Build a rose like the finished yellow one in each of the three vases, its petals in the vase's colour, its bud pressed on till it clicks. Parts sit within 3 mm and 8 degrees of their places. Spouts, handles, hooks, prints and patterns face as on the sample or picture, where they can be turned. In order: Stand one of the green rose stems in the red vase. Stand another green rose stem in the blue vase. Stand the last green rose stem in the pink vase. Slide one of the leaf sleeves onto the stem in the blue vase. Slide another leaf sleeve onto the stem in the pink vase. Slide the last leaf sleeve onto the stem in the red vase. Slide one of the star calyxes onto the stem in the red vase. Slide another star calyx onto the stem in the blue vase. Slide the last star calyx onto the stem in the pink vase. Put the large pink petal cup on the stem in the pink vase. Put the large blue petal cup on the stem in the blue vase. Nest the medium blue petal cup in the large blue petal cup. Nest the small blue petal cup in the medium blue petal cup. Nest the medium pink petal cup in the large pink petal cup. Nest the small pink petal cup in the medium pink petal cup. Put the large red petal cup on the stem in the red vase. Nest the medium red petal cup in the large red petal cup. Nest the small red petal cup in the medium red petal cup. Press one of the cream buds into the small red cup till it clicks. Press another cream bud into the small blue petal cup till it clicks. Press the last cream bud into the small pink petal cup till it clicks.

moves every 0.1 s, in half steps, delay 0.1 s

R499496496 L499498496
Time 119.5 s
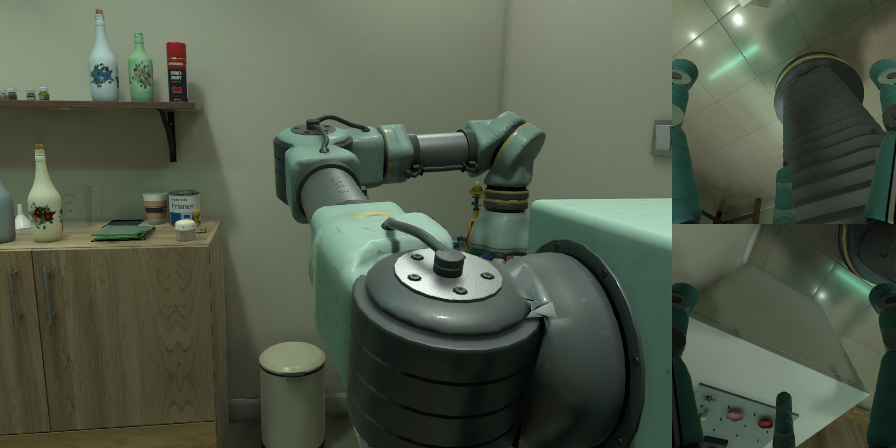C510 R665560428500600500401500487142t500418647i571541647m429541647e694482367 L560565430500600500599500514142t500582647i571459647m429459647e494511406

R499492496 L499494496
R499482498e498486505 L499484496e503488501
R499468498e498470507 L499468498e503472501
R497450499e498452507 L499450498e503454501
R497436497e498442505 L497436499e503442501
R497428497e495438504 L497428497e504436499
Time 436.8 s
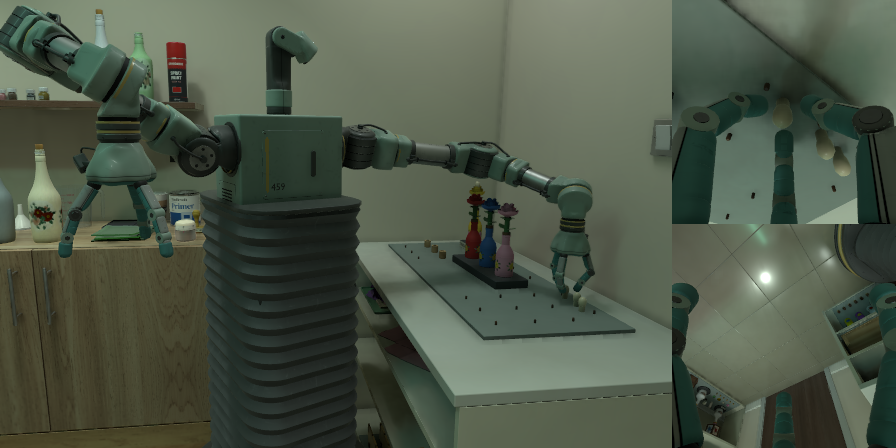C510 R422542438499600500585500553142t500418647i571541647m429541647e370464481 L652601577500600500597500475032t500524647i521488646m480488646e600521621

Lt500495500i496502500m504502500
Lt500495500i496502500m504503500
Lt500495500i496502500m504503500
Lt500495500i496502500m504503500
Lt500495500i496503500m505502500
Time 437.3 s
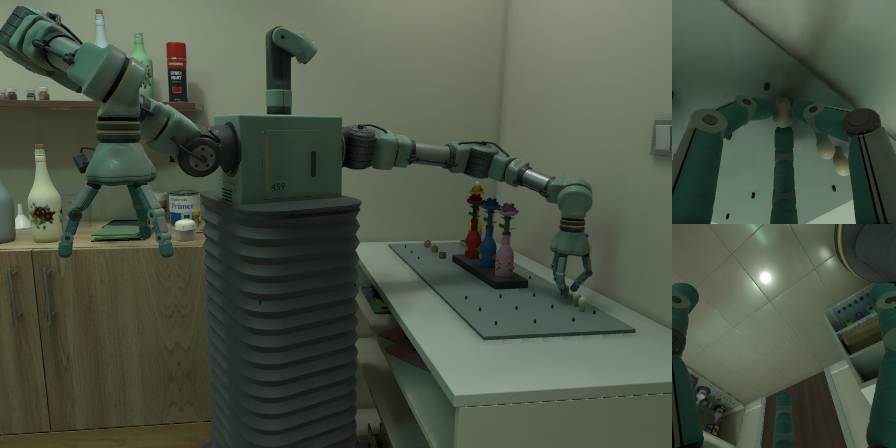C510 R422542438499600500585500553142t500418647i571541647m429541647e370464481 L652601577500600500597500475018t500516647i515491647m485492647e600521621

Lt500499499i498501499m502501499
Lt500495497i492504496m508504496
Lt500490495i486508492m513508492
Lt500487494i484509490m516509490
Lt500488494
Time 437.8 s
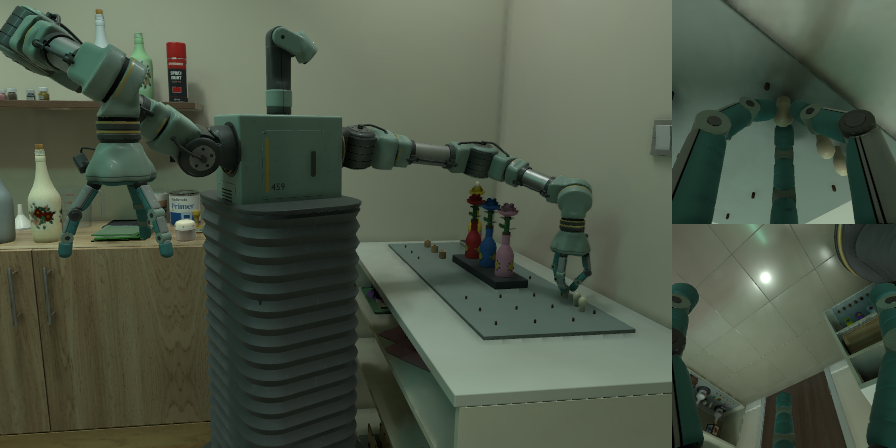C510 R422542438499600500585500553142t500418647i571541647m429541647e370464481 L652601577500600500597500475013t500514646i513492646m487493647e600521621

hold
hold
Li485509491
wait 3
L497488501
L497474501
L496450503
L495426509
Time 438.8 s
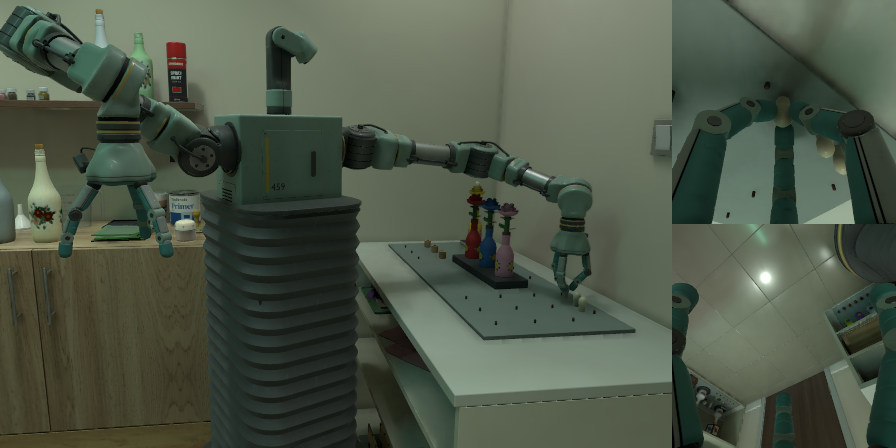C510 R422542438499600500585500553142t500418647i571541647m429541647e370464481 L652600577500600500597500475012t500513646i513492646m488493646e600521621

L489404517
L484386528
L476378542
L471376557
L462380570
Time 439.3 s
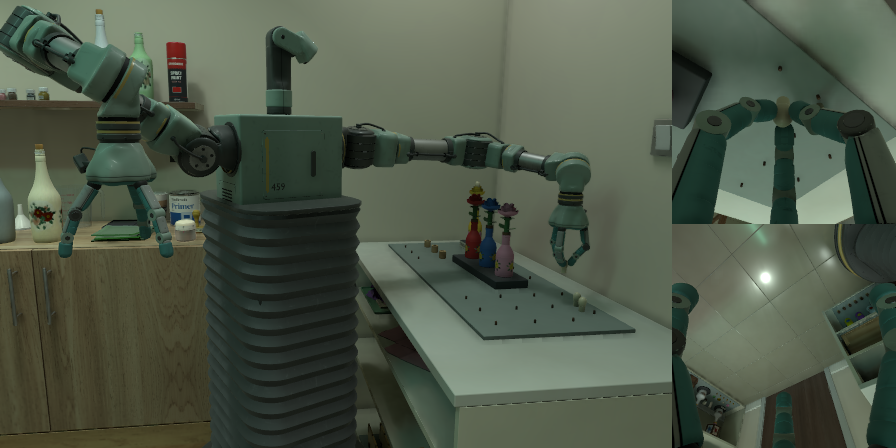C510 R422542438499600500585500553142t500418647i571541647m429541647e370464481 L650582581500600500597500475012t500513646i513492646m488493646e598515629

L456386581
L453394588
L451402596
L448410602
L446418605e454500573
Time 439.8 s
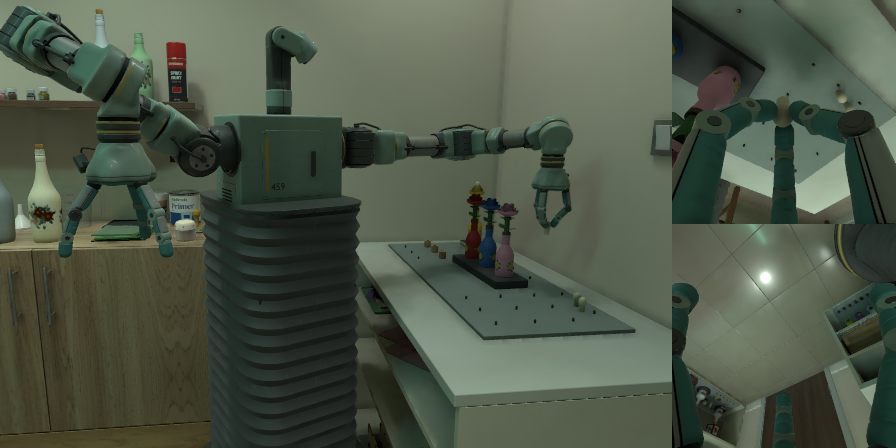C510 R422542438499600500585500553142t500418647i571541647m429541647e370464481 L642560597500600500597499475012t500513646i513492646m488493646e591511644

Re504500497 L443424608e445490573
L441428611e438474574
L440432613e427450577
L439434615e418440577
L438436617e414438571
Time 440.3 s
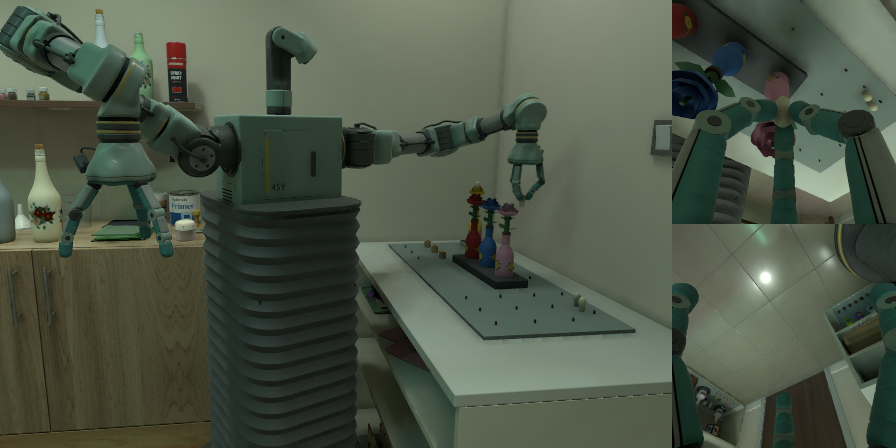C510 R422542438499600500585500553142t500418647i571541647m429541647e370464481 L631545619500600500597500475012t500513646i513492646m488493646e579508660

L438440617
L437446618
L436454620
L438470621e409474550
L441494616
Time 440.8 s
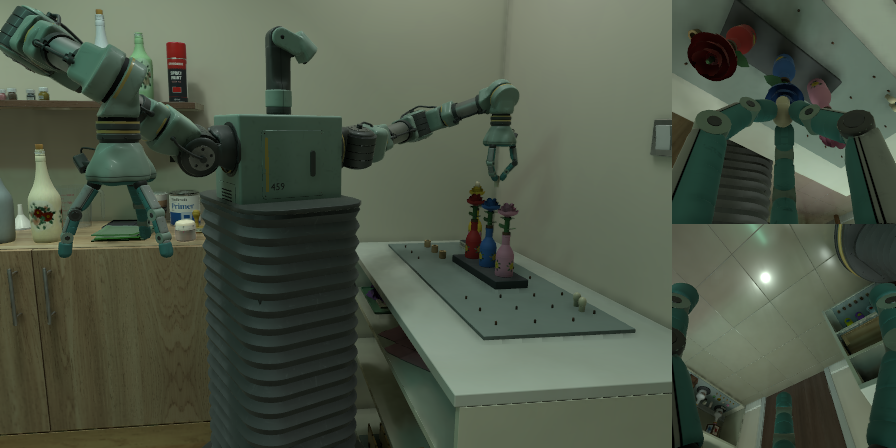C510 R422542438500600500585500553142t500418647i571541647m429541647e370464481 L619534642500600500597500475012t500513646i513492646m488493646e561497674

L450518593
L465536563
L481536533
hold
L498510504
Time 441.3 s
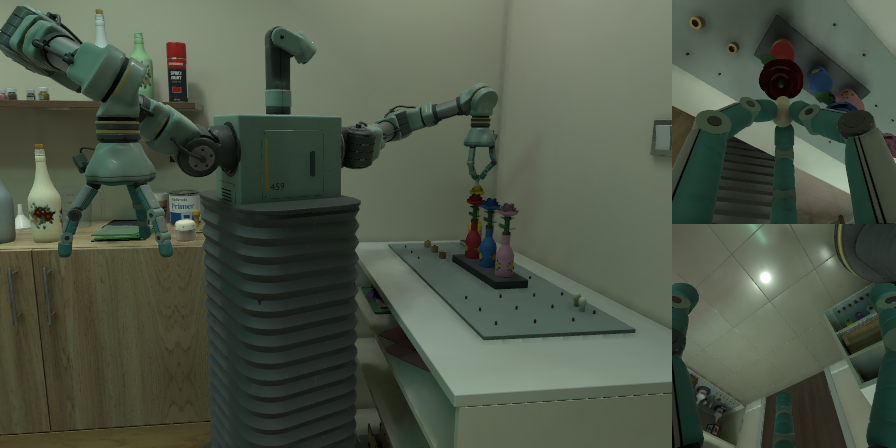C510 R422542438500600500585500553142t500418647i571541647m429541647e370464481 L611537659500600500597500475012t500513646i513492646m488493646e547498681

hold
hold
hold
L499508502
L499518502
L501528503
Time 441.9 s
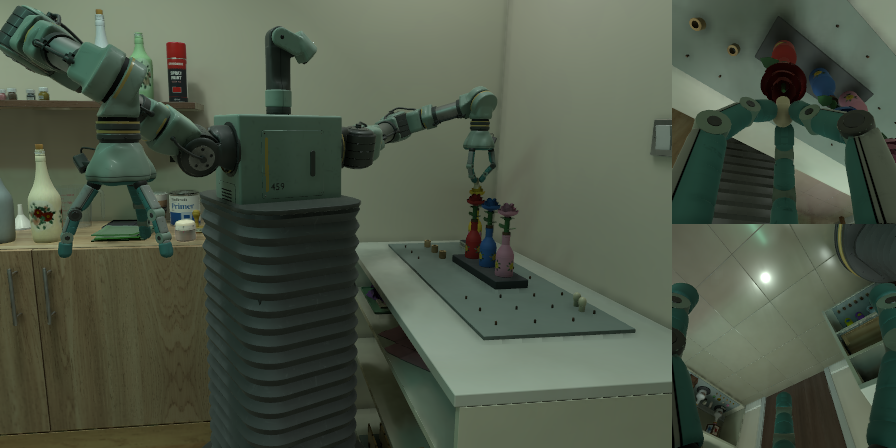C510 R422542438499600500585500553142t500418647i571541647m429541647e370464481 L611539660500600500597500475012t500513646i513492646m488493646e547499681

L499528502
L499526502
L497522501500500500500
L497520501e504518500
L497520501e504518500
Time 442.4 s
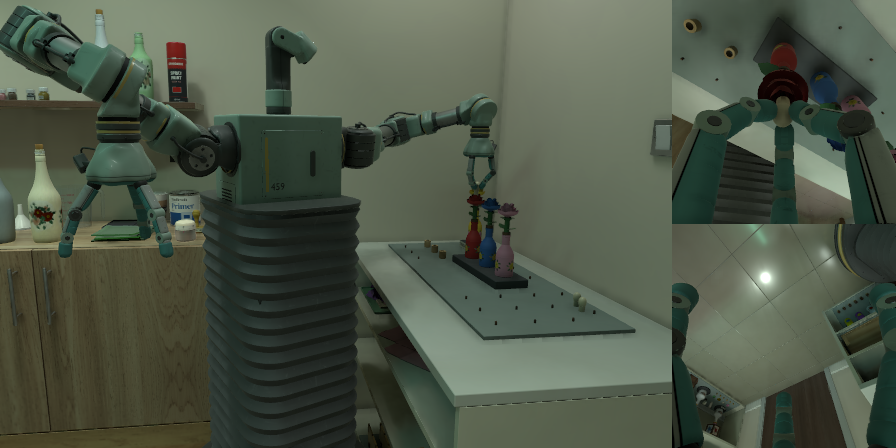C510 R422542438499600500585500553142t500418647i571541647m429541647e370464481 L611544660500600500597500475012t500513646i513492646m488493646e547502682

L497520501e502518501
L497518501e502516501
L497516501500500500500
L497520501
L499524502
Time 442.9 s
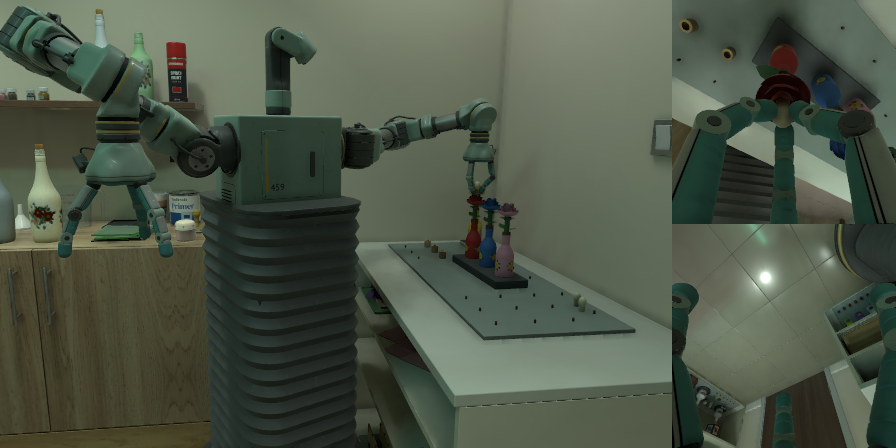C510 R422542438500600500585500553142t500418647i571541647m429541647e370464481 L611548660500600500597500475012t500513646i513492646m488493646e547506682

L501528503
hold
hold
L503514504
L503502504
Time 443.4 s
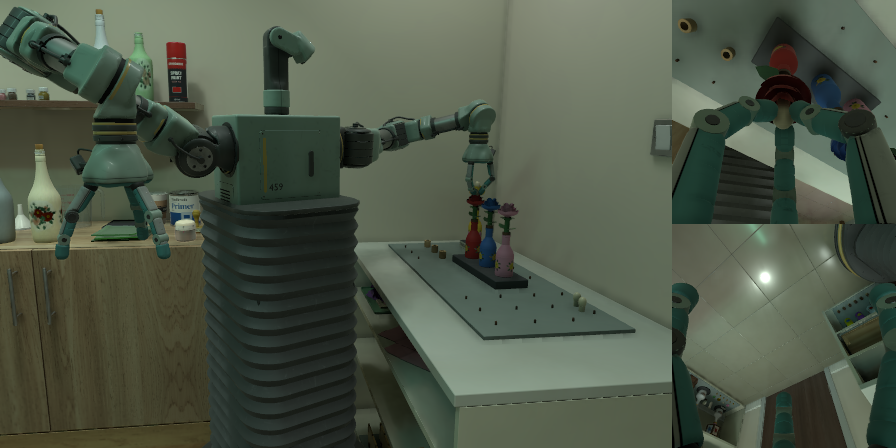C510 R421543438500600500585500553142t500418647i571541647m429541647e370464481 L610548659501600500597499475012t500514646i513493645m488494645e547506682

L503494504
L500488504
L498484504
L496484503
L496486500
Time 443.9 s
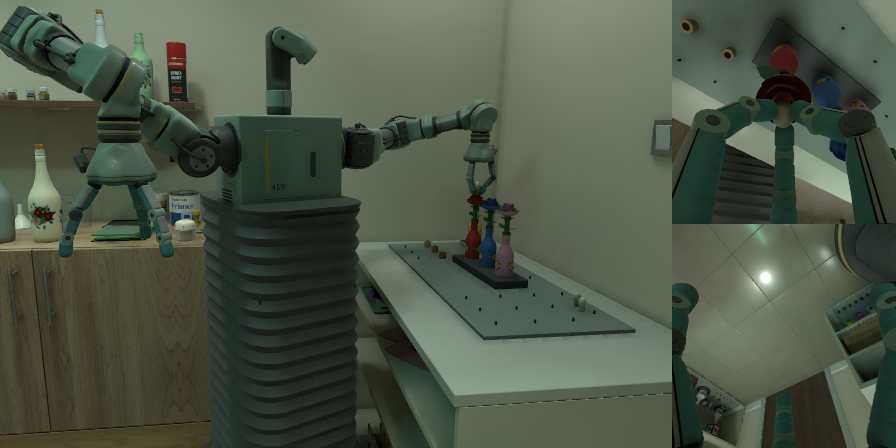C510 R422542438499600500585500553142t500418647i571541647m429541647e370464481 L611548660499600500597501475012t500514646i513493645m488494645e547505682

hold
hold
hold
L499506502
L499512502
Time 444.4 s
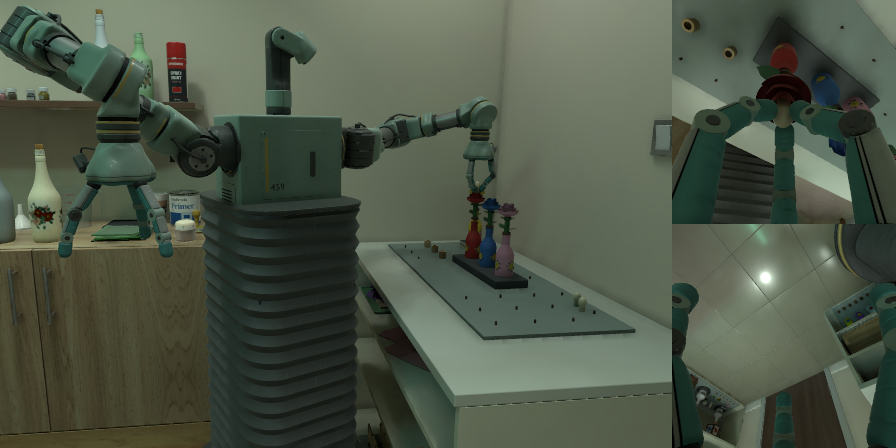C510 R422542438499600500585500553142t500418647i571541647m429541647e370464481 L611546660499600500597501475012t500514646i513493645m488494645e547504682

L497512501
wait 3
L499498502t500494497i492504496m508504496
L499496502t500499500i499500500m501500500
Lt500502500i501499500m499499500
L497494501t500503500i502499500m498499500
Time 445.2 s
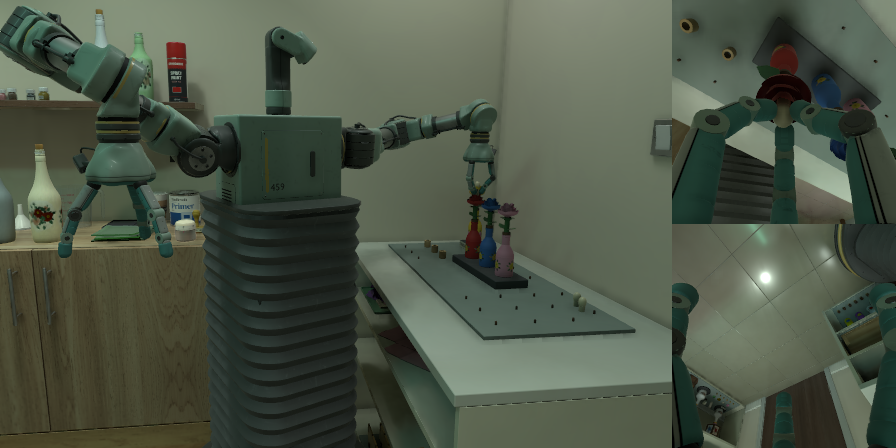C510 R422542438500600500585500553142t500418647i571541647m429541647e370464481 L611548660499600500597501475014t500515646i514493646m488493646e547505682

L497482501t500504500i503498500m497498500
L498464499t500507500i506497500m494496500e506486496
L504440488i504497500
L510426471t500504500m496497501
L523426442500502500500i501499501m497498501
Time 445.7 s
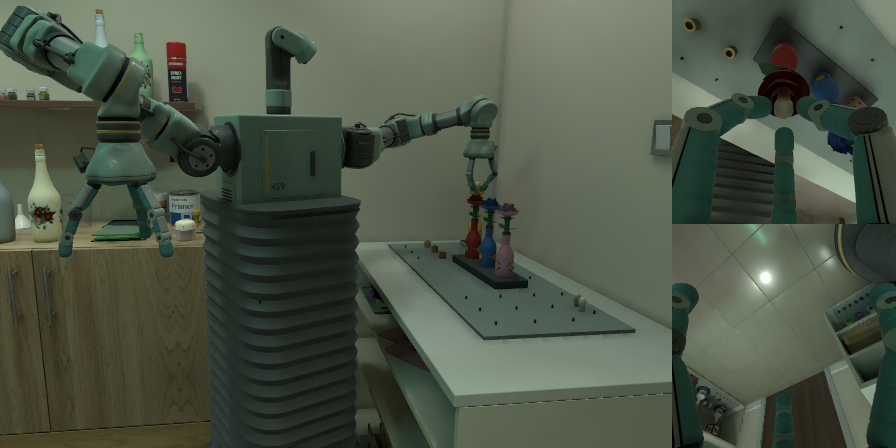C510 R422542438499600500585500553142t500418647i571541647m429541647e370464481 L611544659499600500597501475027t500522646i519489646m482490646e547503682

L536438413
L546462389500504500500
L552486376
L552506372500504500500
L552520372498504499500
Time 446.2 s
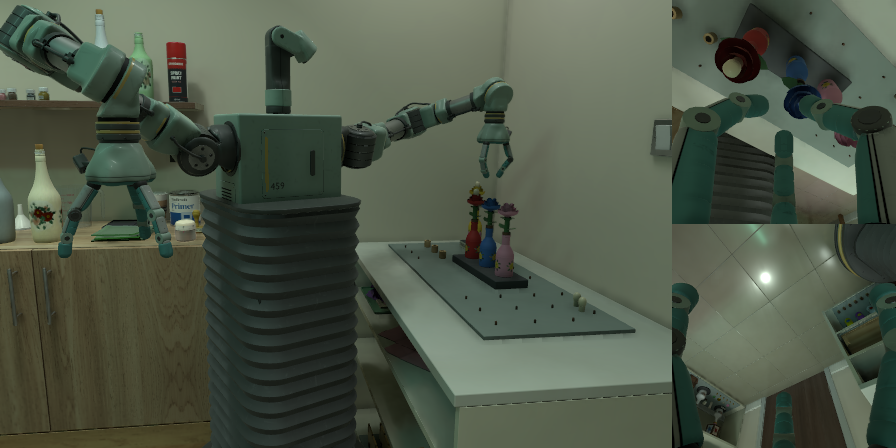C510 R422542438499600500585500553142t500418647i571541647m429541647e370464481 L618533643499600501596501474031t500523647i520488647m479488647e560495674

L552528372498506499500
L551536373
L551540373498504499500
L552544376498504499500
L552548376498506499500
